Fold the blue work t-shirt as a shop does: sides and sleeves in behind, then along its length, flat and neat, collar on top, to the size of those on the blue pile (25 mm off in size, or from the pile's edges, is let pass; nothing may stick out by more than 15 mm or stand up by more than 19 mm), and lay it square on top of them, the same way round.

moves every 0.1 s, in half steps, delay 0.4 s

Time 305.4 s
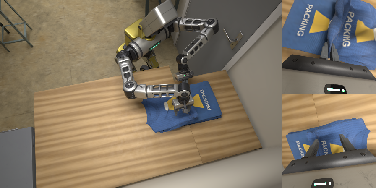C567 R569764332515595471404507473069e492732355 L584785381525576440405509471008e618725466

R470500487500506500500 L480500485501506497500 B500500513
R471500489500506500500 L481500486499506498500 B500500512
R474500490500506500500 L484500488500506500500 B500500511
R477500493500506500500 L485500487500506500500 B500500509
R479500492 L486500489 B500500508
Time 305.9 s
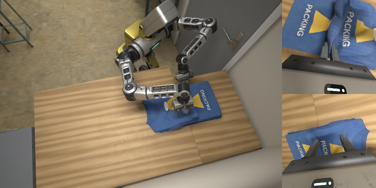C567 R568764332515595471404507473069e491732352 L584784381525576441405509471008e616725467

R481500491500504500500 L489500490500502500500 B500500507
R484500494 L490500491500504500500 B500500506
R488500497500502500500 L491500493 B500500504
R489500496500502500500 L493500494499502498500
R491500495 L496500495
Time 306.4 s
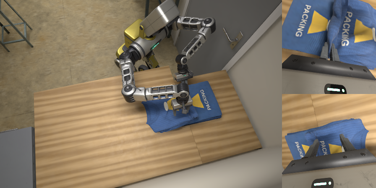C567 R567764331515595471404507474069e490733350 L583784380524576440404509472008e614725467

R494500496501502502500 L497500497500502500500
L497500497
R498500501
hold
hold
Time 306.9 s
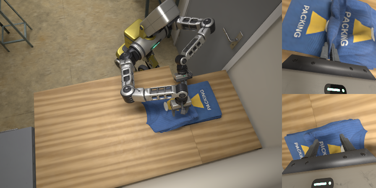C567 R565764331514595471403507475069e489734350 L582785379524576440404509474008e614726467

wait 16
R526502504496500502500
R552506510492500501500
R571512513490500502500
R575514513488502503500
R575518513486502504500
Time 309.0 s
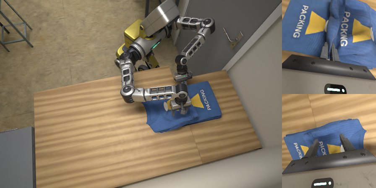C567 R565764331513595471403506476069e489734350 L582785379523576440404508474008e614726467

R572522514486500504500
R562524512488500503500
R552528508488502503500
R542530506491502504500
R534530507493502503500
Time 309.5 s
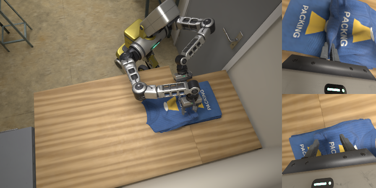C567 R583767334510592462403501476069e507732354 L582785379523576440404509474008e614726467

R524528505493500503500
R514522503495500502500
R506514499
hold
hold
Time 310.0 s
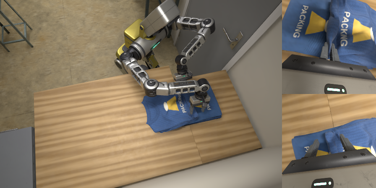C567 R596775336506588453403495478069e521735360 L582785379523576440404508474008e614726467

hold
R498500501
R496504500
R495508498
R494510496
R493510499
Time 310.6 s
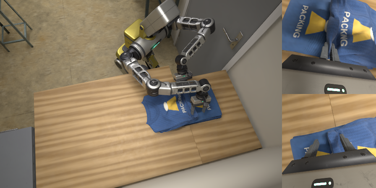C567 R598778336505587451403494478069e524736361 L582785379523576439404508474008e614726467

R493510499
R495510498
R497510497
R496510500
R496510500
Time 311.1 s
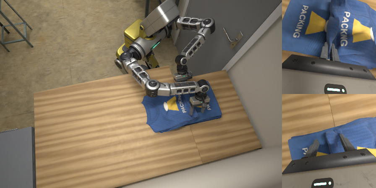C567 R597780336505587451403494478069e522737360 L582785379523576439404508474008e614726467

R497512497
R497512497
R497510499
R498510501
R500512500
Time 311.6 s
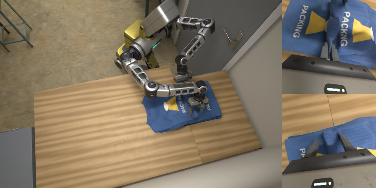C567 R596783336505587451403494478069e521738359 L582784379523576439404508474008e614726467

R499512498
R497510499
R497512499
R500512500
R500512500
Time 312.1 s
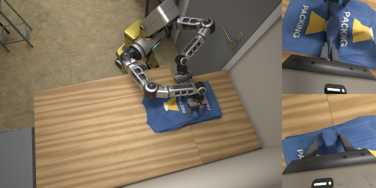C567 R595786335505587451403494478069e520739358 L582784379523576439404508474008e614726467

R500510500
R499508498
hold
hold
hold
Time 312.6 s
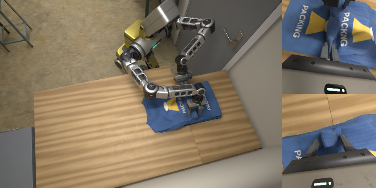C567 R595789335505587451403494478069e520741358 L582784379523576439404508474008e614726467

R500504500
R500508500500500500495
hold
R497506499500500500493
R497504499
R497504499502498499494
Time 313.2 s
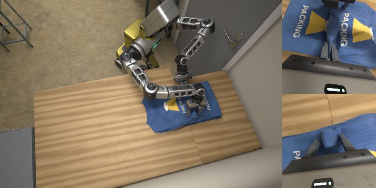C567 R595790335505587451403493478069e520741357 L582784379523576439404508474008e614726467

R495506498
R497504497502500499494
R497504497
R497506499500500500493
R497506497
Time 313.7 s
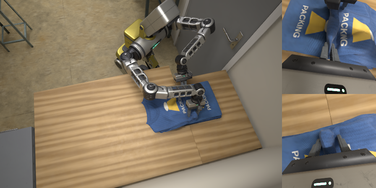C567 R594790335505587451403493478052e519741357 L582784379523576439404508474008e614726467

R497506497502500499494
hold
R497506499501500497494
R495506498
R497506497500500500493
